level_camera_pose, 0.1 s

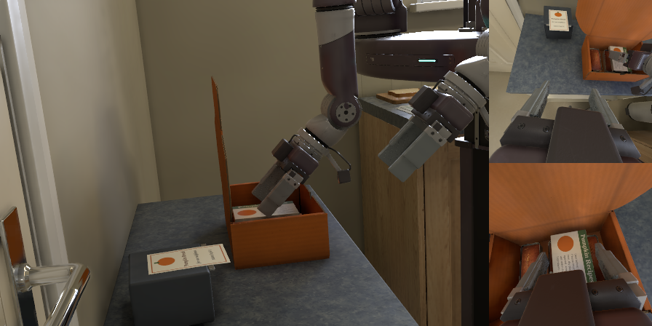R 7 329 1090, -70 71 -5, -9 -1 100, 92. L 207 224 876, -71 70 3, 5 0 100, 78. Base. Camera 398, -2 23 97, 100 9 0
R502582522430571495491499600092 L552556469429570503505500600078 B500500500

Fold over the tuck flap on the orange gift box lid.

R504576523430571494489499599092
